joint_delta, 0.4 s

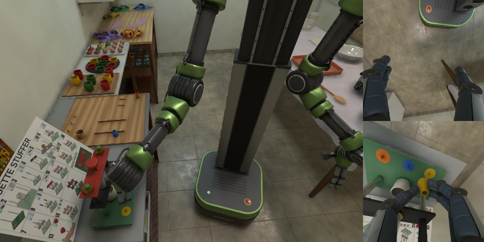R joints 15 24 61 -40 -97 -58, 563 -438 106, 12 -13 -98, 70 72 -1, 14, tips 0 -16 145, 12 15 146, -12 14 146. L joints 47 -18 90 -28 -100 -45, 171 390 -12, 0 0 -100, -100 0 0, 126, tips 0 75 145, 12 -74 147, -12 -74 147. Torso joints 781. Base. Camera 817 -128 809, -68 -20 -70, -26 97 -2

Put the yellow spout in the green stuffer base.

R488536407503558527486t500507498i500494498m500493497 L501499501500501499500 B500500500
